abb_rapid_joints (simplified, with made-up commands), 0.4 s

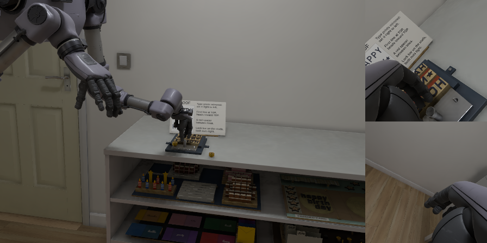R joints 12 36 131 -147 99 -157, 430 -247 345, 0 0 -100, 100 0 0, 96, tips 15 -12 123, 26 105 124, 5 106 125, -16 106 122, -40 102 103. L joints -5 9 88 -32 -85 95, 358 447 70, -1 7 -100, 2 -100 -7, 35, tips 15 -22 124, 23 -72 125, 5 -72 125, -11 -40 66, -27 -37 59. Torso joints 783. Base. Camera 995 -967 558, -40 88 -26, 90 43 4
T_ROB_R: MoveAbsJ [11.9,36.1,131.1,-147.3,99.1,-156.9], v10, fine, tool0;
T_ROB_R: g_MoveTo 96.0;
T_ROB_R: Set_thumb [15.0,-12.1,123.1];
T_ROB_R: Set_index [25.9,105.4,124.4];
T_ROB_R: Set_middle [5.0,106.3,125.3];
T_ROB_R: Set_ring [-16.1,106.2,121.7];
T_ROB_R: Set_little [-39.7,102.0,103.2];
T_ROB_L: MoveAbsJ [-5.5,8.9,88.4,-32.0,-85.4,95.0], v10, fine, tool0;
T_ROB_L: g_MoveTo 34.5;
T_ROB_L: Set_thumb [15.2,-22.4,124.5];
T_ROB_L: Set_index [22.7,-71.8,125.3];
T_ROB_L: Set_middle [5.0,-71.9,124.8];
T_ROB_L: Set_ring [-11.3,-40.4,65.8];
T_ROB_L: Set_little [-27.0,-37.3,59.1];
Set_torso [783.3];
Set_base [0.0,0.0,0.0];

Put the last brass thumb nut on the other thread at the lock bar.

T_ROB_R: MoveAbsJ [11.9,36.2,131.1,-147.2,99.1,-156.9], v10, fine, tool0;
T_ROB_L: MoveAbsJ [9.1,8.4,72.4,-30.3,-79.7,90.4], v300, fine, tool0;
T_ROB_L: g_MoveTo 35.1;
T_ROB_L: Set_thumb [15.0,-22.2,124.3];
T_ROB_L: Set_index [22.5,-71.5,125.3];
T_ROB_L: Set_middle [5.0,-72.1,124.8];
T_ROB_L: Set_ring [-11.4,-40.4,66.3];
T_ROB_L: Set_little [-27.2,-37.3,59.2];
Set_base [0.1,0.0,0.0];
